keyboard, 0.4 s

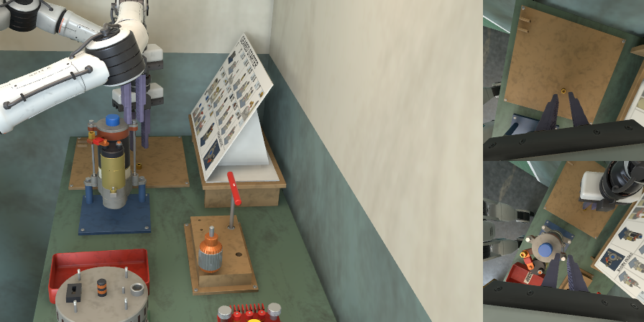R -214 598 1313, 0 100 0, 86 0 50, 19. L -234 770 1508, 0 100 0, 83 0 56, 26. Base. Camera 846, 3 47 88, 100 -7 0

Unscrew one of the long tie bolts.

R> e50
